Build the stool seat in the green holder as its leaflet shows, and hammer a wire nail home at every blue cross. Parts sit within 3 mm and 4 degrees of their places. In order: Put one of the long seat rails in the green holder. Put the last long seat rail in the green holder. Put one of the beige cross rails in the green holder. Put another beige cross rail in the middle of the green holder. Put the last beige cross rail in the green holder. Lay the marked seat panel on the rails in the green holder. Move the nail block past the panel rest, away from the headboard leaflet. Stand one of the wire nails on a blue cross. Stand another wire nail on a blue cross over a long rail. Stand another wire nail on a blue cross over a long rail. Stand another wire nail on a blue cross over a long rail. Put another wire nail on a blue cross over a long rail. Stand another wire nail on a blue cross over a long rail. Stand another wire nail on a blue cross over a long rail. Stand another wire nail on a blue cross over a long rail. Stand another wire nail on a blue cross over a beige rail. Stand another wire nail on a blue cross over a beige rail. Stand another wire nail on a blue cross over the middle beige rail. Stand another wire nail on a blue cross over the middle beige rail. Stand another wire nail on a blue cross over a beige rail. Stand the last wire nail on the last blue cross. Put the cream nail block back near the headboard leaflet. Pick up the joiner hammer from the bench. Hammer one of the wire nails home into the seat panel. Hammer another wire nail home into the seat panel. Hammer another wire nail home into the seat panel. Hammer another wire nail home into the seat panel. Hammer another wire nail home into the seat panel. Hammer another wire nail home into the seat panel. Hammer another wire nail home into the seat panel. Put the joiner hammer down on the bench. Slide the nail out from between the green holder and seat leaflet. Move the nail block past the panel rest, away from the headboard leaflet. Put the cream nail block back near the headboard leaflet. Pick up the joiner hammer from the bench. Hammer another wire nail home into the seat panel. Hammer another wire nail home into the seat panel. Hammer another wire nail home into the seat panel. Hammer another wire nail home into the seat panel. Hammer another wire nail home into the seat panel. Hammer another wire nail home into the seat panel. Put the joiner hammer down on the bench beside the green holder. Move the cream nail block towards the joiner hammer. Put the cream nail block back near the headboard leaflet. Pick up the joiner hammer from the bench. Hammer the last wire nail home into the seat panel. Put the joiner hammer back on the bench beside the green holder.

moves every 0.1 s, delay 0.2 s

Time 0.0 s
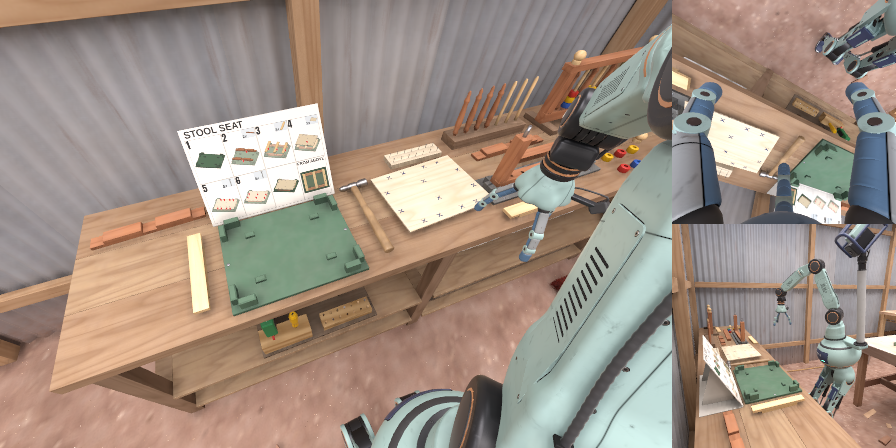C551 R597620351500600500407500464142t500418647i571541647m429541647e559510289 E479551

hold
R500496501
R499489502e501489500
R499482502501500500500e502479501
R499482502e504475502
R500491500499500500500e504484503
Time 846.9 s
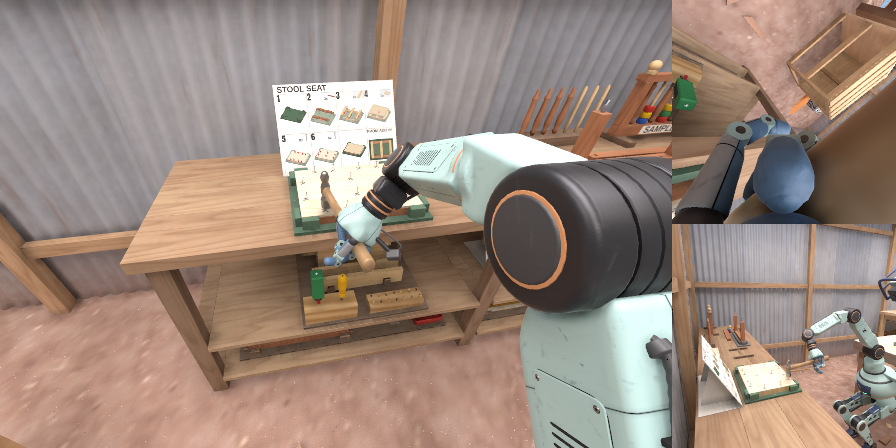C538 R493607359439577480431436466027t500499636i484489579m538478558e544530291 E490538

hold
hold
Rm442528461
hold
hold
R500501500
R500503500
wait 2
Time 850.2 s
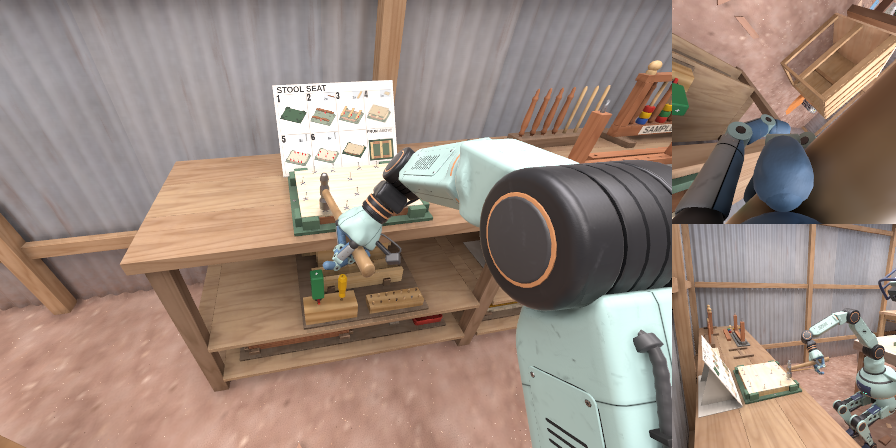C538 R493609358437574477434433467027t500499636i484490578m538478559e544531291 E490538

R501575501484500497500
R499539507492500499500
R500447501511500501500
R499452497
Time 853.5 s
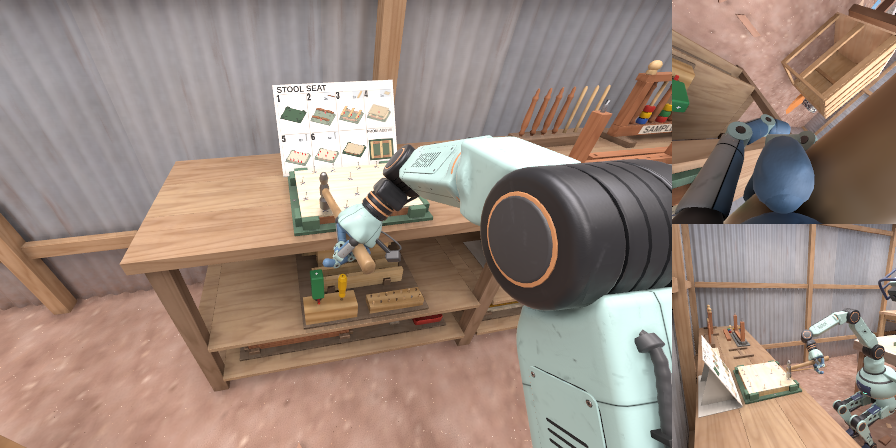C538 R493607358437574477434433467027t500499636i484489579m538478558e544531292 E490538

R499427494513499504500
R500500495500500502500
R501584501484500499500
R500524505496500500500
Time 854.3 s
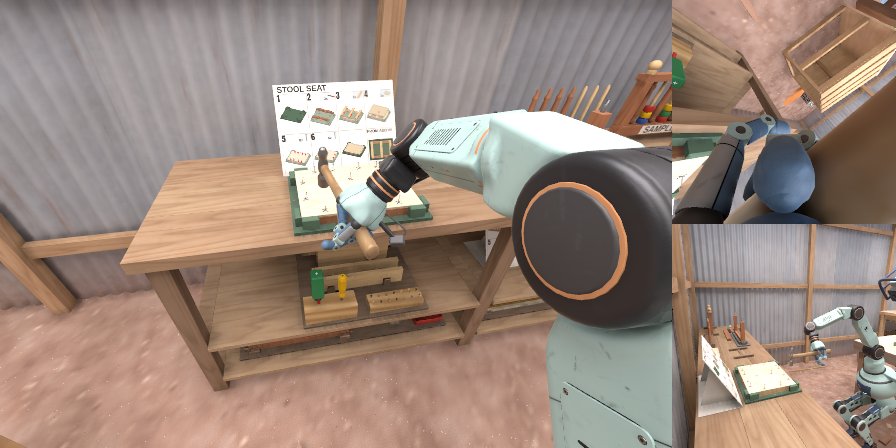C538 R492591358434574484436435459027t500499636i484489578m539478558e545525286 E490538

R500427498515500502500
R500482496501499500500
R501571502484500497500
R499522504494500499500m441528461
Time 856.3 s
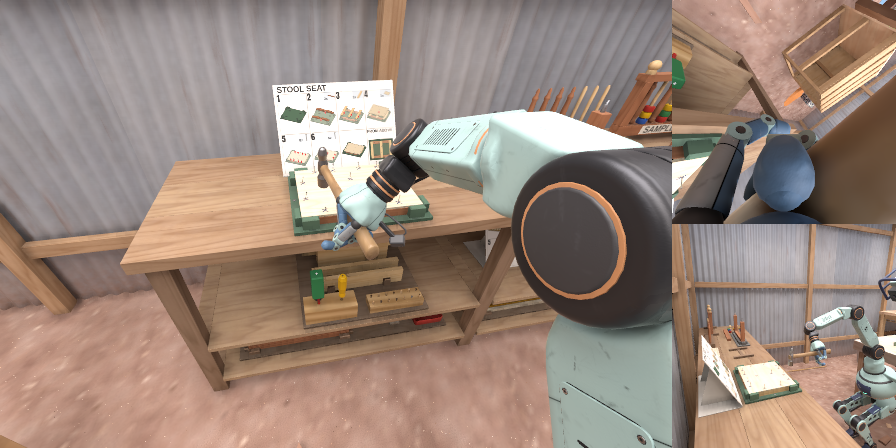C538 R492591358434574484436435459027t500499636i484489578m539478559e545525286 E490538

R500426499515500502500
R501481495501500500500
R501573501484500497500
R499521505495500500500
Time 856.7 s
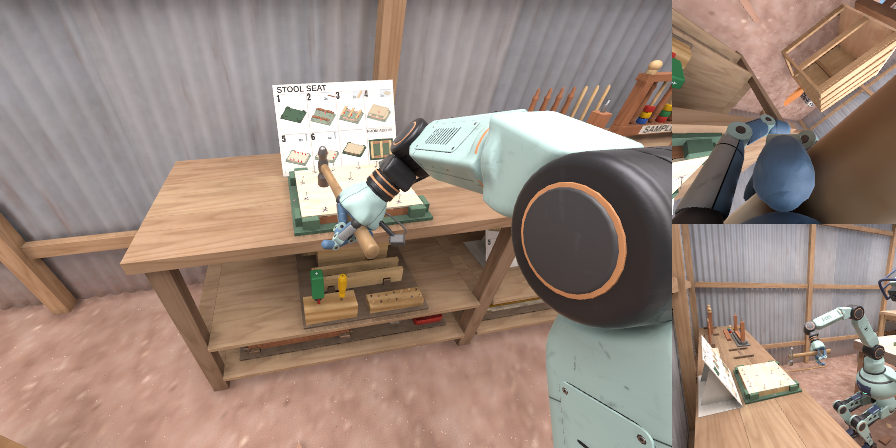C538 R492591358434573484437434460027t500499636i484489578m539478559e545525286 E490538

R500427498516500502500
R500481495501499500500
R501572501484499498500m441529461
R499522505495500500500
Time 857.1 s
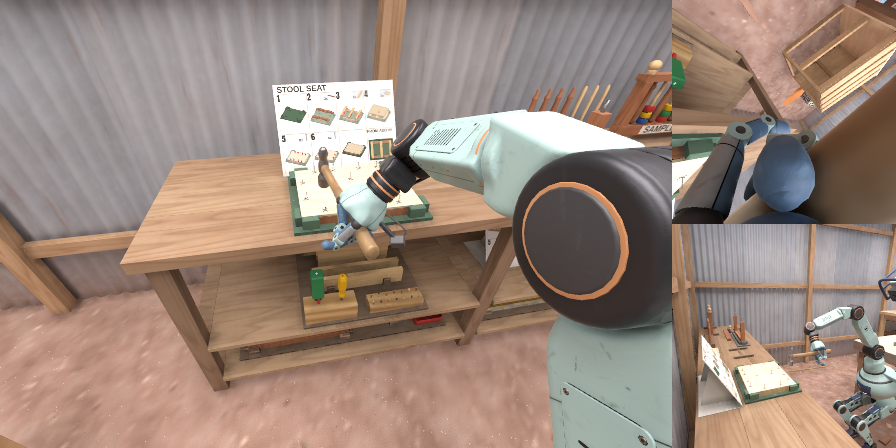C538 R492591358434574484436434459027t500499636i484490578m539478559e545525286 E490538

R500427499515500502500
R500480496501500499500
R501572501484500497500
R499521505495500500500
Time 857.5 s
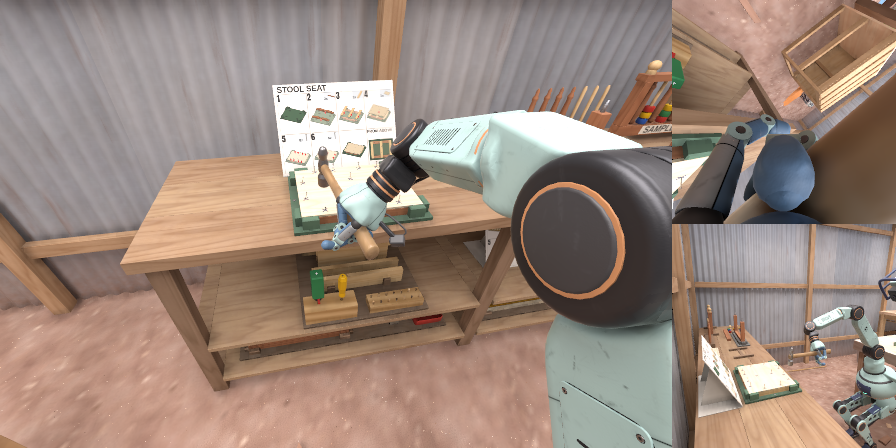C538 R493594357434573482437434460027t500499636i484489578m539478558e545525285 E490538

R500427499515500502500
R500482495501500500500
R501573501484500498500
R499521505495500500500
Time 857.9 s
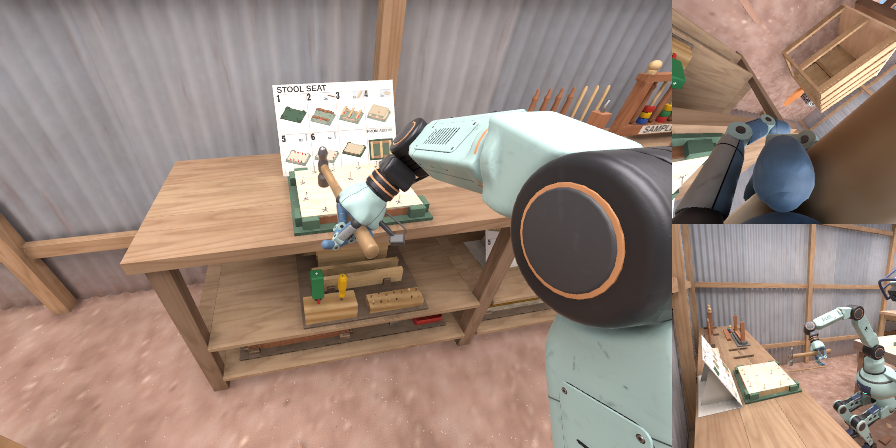C538 R492591358434574484436434460027t500499636i484489578m539478559e545525286 E490538

R500426498516500502500
R500482495501499500500
R502572501484500497500
R500523505495500500500
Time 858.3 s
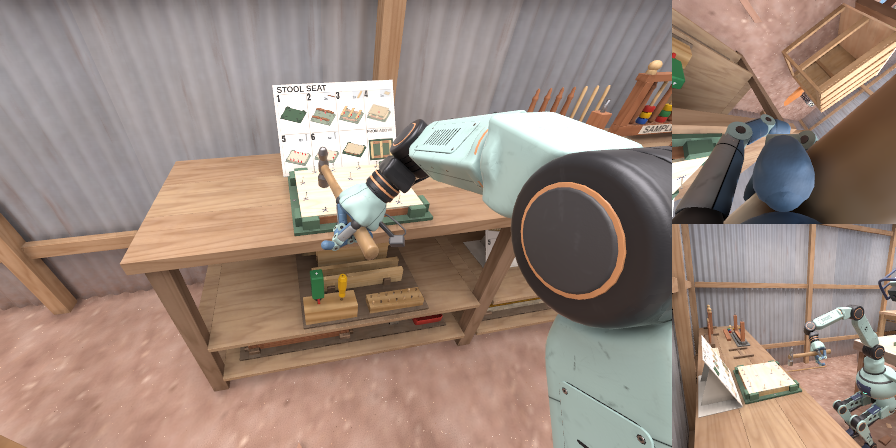C538 R492591358434573484437434459027t500499636i484489578m539478559e545525286 E490538

R500425498515500502500
R500481495501500500500
R501574501484500498500
R499538506491500499500
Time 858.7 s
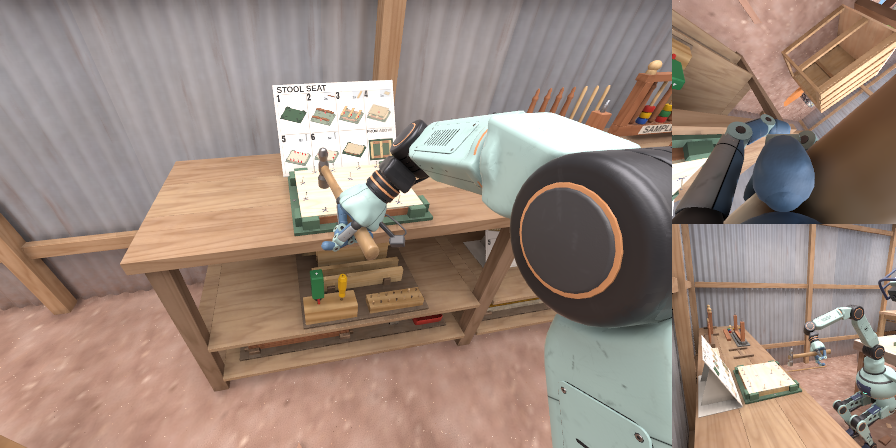C538 R492591358434574484436434460027t500499636i484489578m539478559e545525287 E490538

R500448502511500501500
R499452498
R500498501499500500500
R500523503494500499500
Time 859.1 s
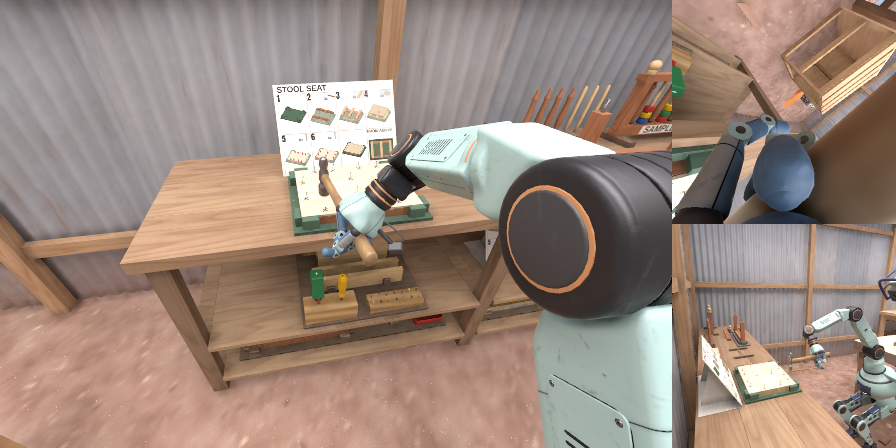C538 R492596358435573482436434461027t500499636i484489578m539478559e545527289 E490538

R501520501496500499500
R501513499498500500500
R500508500
R500505500501500500500
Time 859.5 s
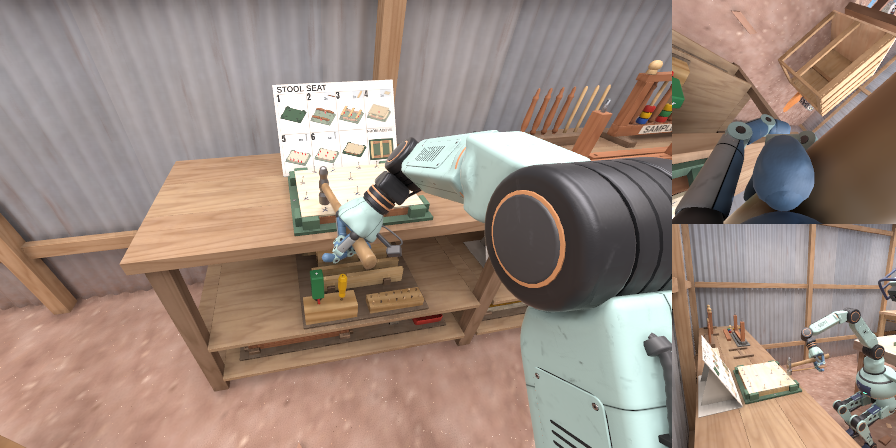C538 R493604358435572475435431467027t500499636i484489578m539478558e545530291 E490538

R501503500
R501501500
hold
Ri530524442
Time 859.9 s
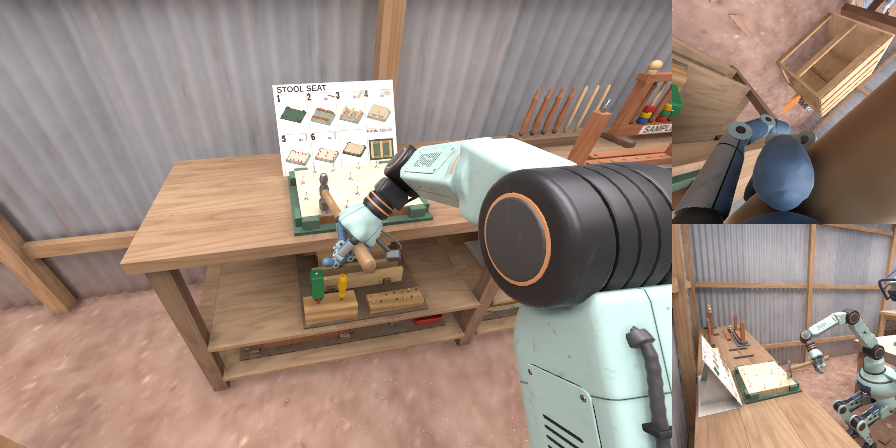C538 R493607358435572474436430469027t500499636i484489578m539478559e544532293 E490538

hold
hold
R500502500
R500504500
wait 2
R500500500500500499500m441528461
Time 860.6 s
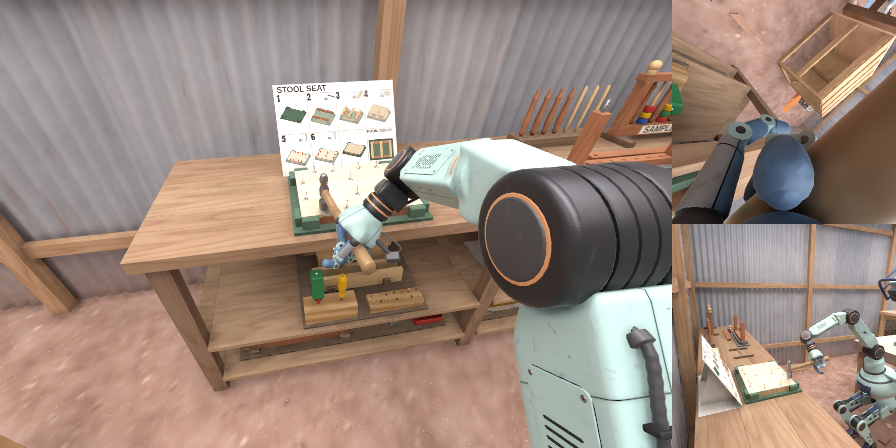C538 R493607358435572475436431468027t500499636i484489578m539478559e544532293 E490538

hold
hold
hold
hold
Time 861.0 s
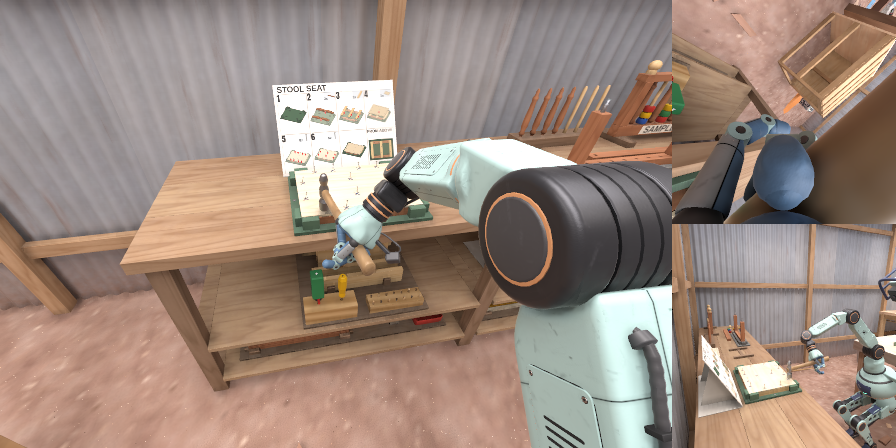C538 R493608358436572475435431468027t500499636i484489578m539478559e544531293 E490538

R500455498509500502500
R499429497515500503500
R501501497501500501500
R501583500484500499500
R500523504496500500500
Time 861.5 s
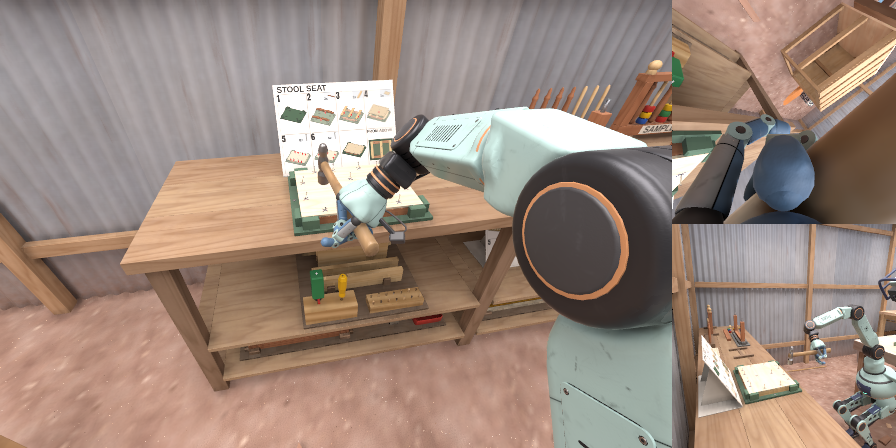C538 R492591358434573483437433460027t500499636i484489578m539478559e545525286 E490538

R500426499515500501500
R499483496500500500500
R501573501484500498500
R500522504495500500500
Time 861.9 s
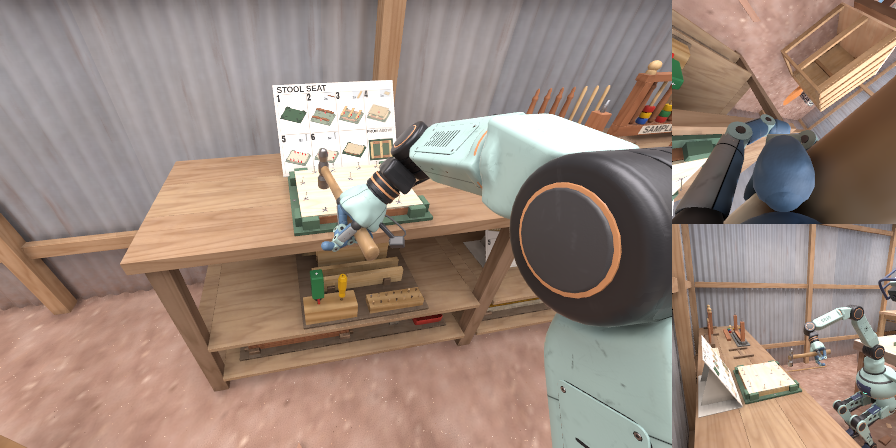C538 R492594357434573482437433461027t500499636i484489579m539478558e545525286 E490538

R500427498515500501500
R499482495501500500500i530525442
R501571501484500498500
R500522505494500500500
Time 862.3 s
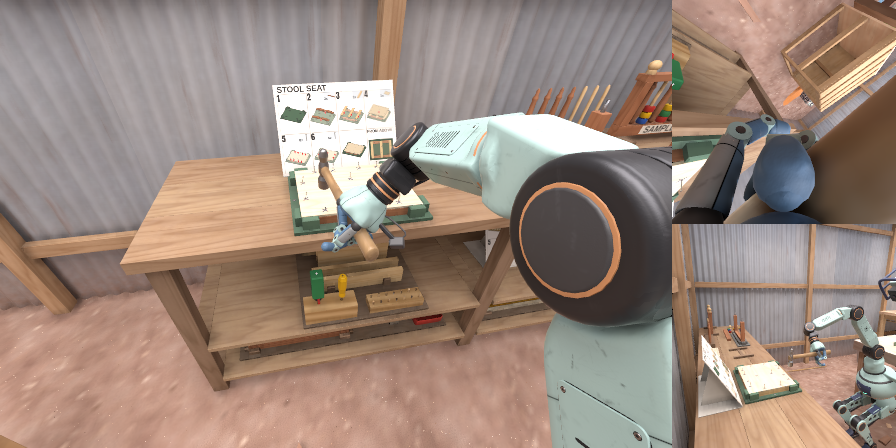C538 R492592358433573484437434460027t500499636i484489578m539478559e545525287 E490538

R500427499515500502500m441529460
R499481495501500500500
R501573500484500497500
R500521505495500500500
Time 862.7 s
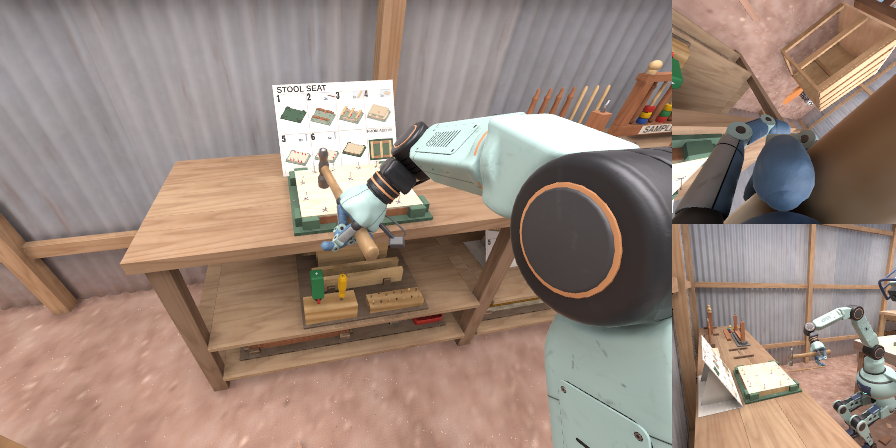C538 R492592358433573484437433460027t500499636i484489578m539477559e545525287 E490538

R500427499515500502500
R499481496500499500500i530525442
R501570500484499498500
R500522504495500500500
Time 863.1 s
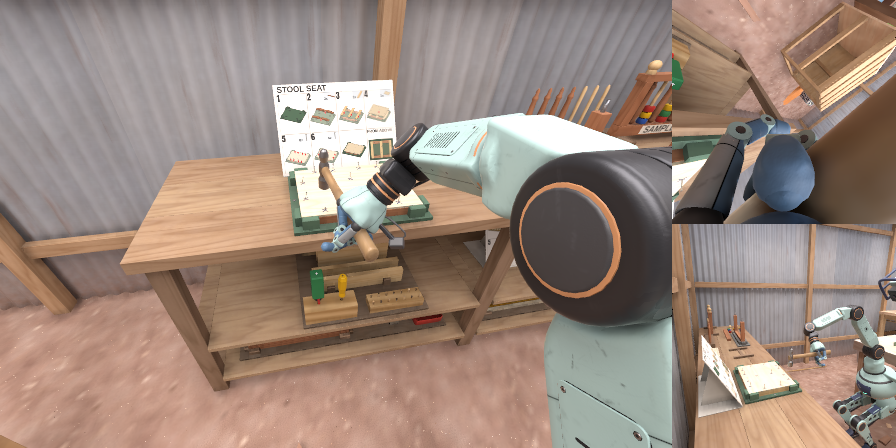C538 R492595357433572482437433461027t500499636i485489578m539477558e545525286 E490538

R500427499515500501500
R500481496500500500500
R501572501484500498500i530524442
R500521505495500500500
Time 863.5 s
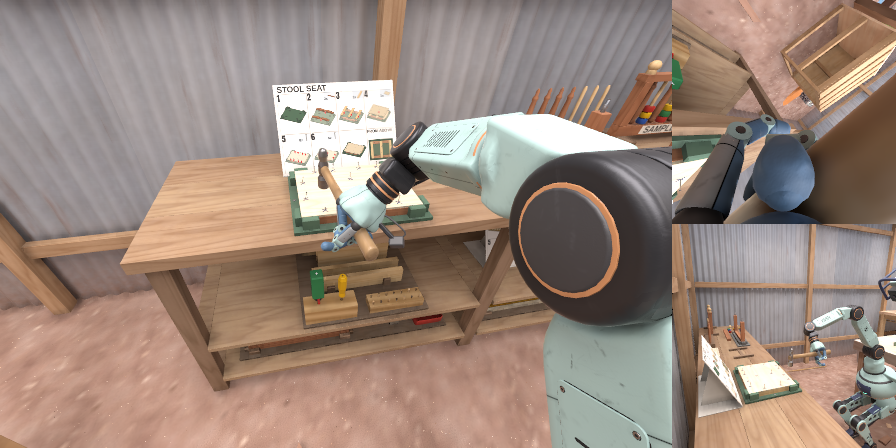C538 R492592358434573483437433459027t500499636i484489578m539477559e545525287 E490538

R500427498515500501500
R500482495500500500500
R501572501484500498500
R499521505495500500500
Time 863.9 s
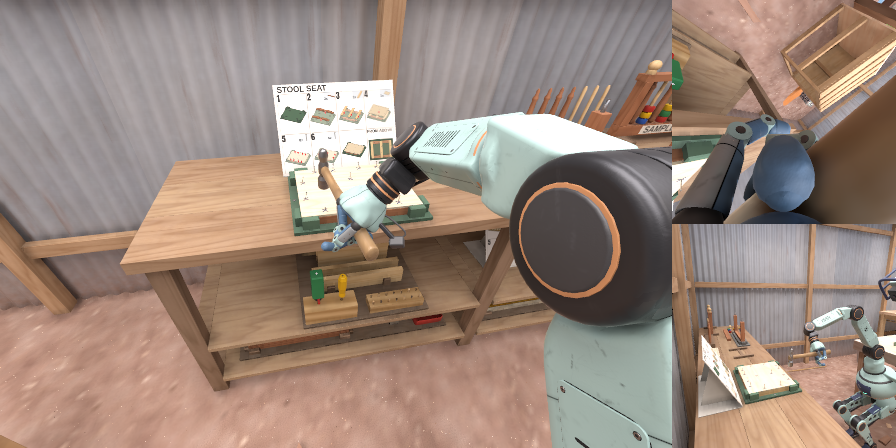C538 R492592358434573483437433460027t500499636i484489578m539478559e545525287 E490538

R500427499515500502500
R500481495501500500500
R501572500484500497500m441528461
R499523505495500499500
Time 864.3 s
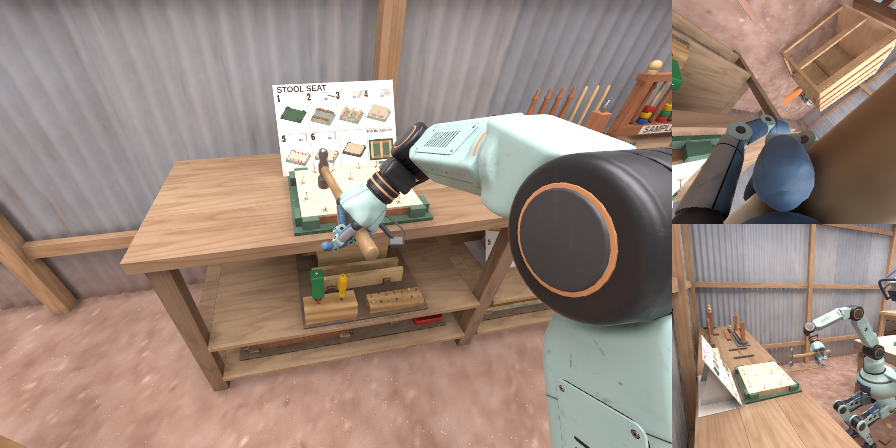C538 R492592358433572483438433460027t500499636i484489578m539478559e545525287 E490538

R500427499516500502500
R500482495500500500500
R501571501484500498500
R499522505495500500500
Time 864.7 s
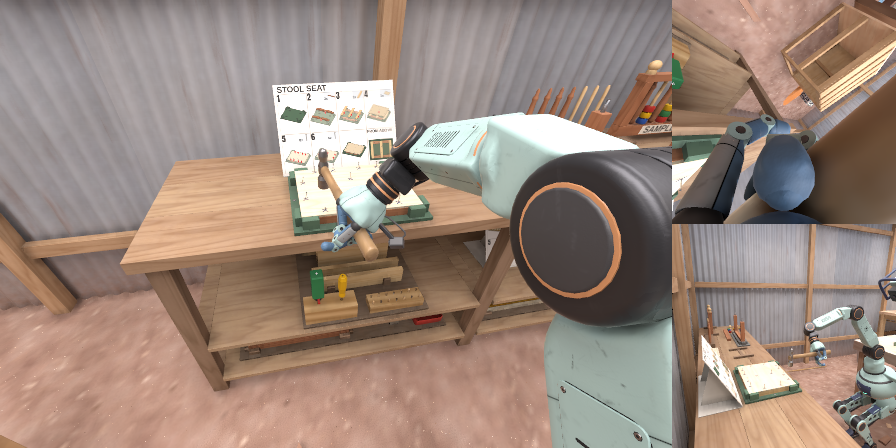C538 R492592358433573484437433459027t500499636i484490578m539478559e545525287 E490538

R500427499515500502500
R500482495501499500500
R501571500484500498500
R500522504494500500500
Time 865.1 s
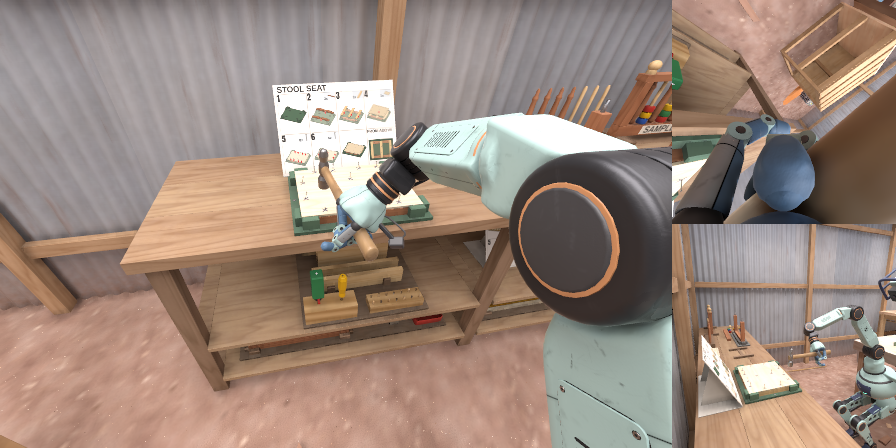C538 R492592358433573484437433460027t500499636i484490578m539478559e545525287 E490538

R500427499515500501500m441529460
R500482496501500499500
R501572501484500498500i530524442
R500520505495500500500
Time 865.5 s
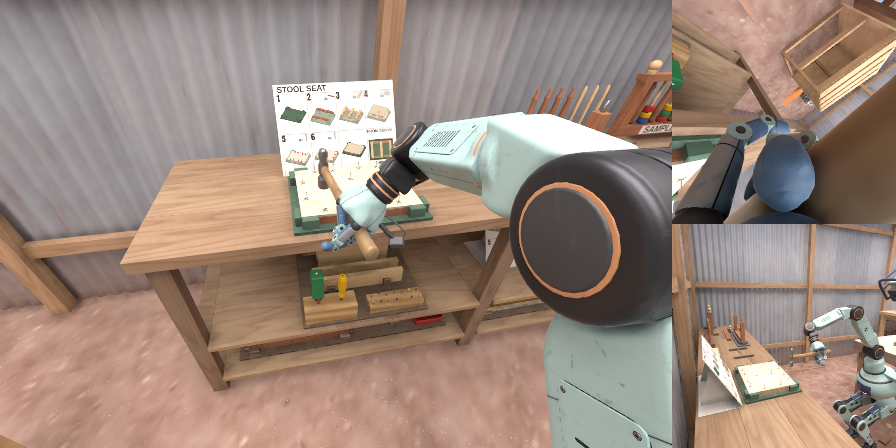C538 R492592358434573483437433460027t500499636i484490578m539478559e545525287 E490538

R500426498515500502500
R499481495501500500500
R501571501484500498500
R500522505495499500500
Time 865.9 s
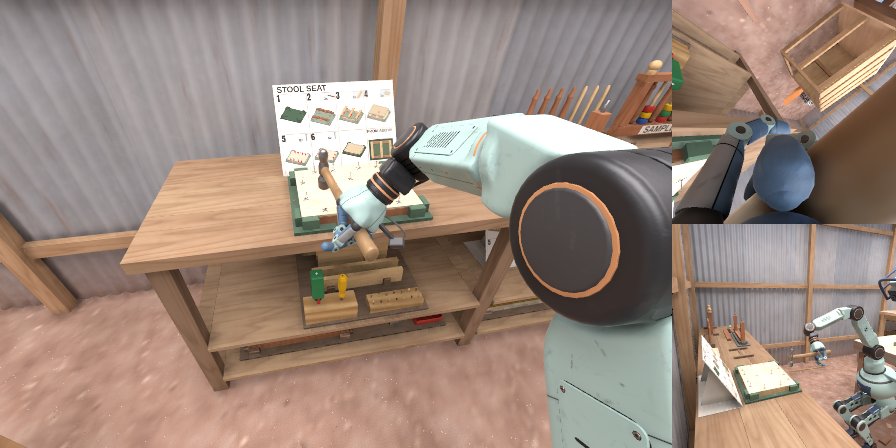C538 R492592358433573484437433460027t500499636i484489578m539478559e545525287 E490538

R500426499515500502500
R500482495500500500500
R501575500483500497500
R499538506491500499500
